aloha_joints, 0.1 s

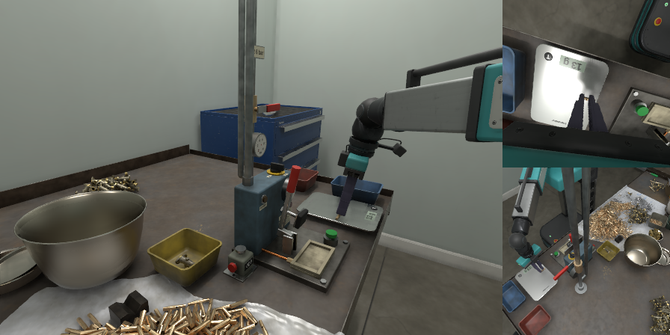R joints -40 81 180 7 -77 -60, 577 482 43, -2 15 -99, -99 -14 0, 11. Torso joints 655. Camera -134 332 380, 80 51 -31, 54 -84 2
[-0.693, 1.417, 0.180, 0.130, -1.338, -1.046, 0.08, 0.655]

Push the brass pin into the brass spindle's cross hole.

[-0.737, 1.431, 0.201, 0.022, -1.413, -0.981, 0.08, 0.655]
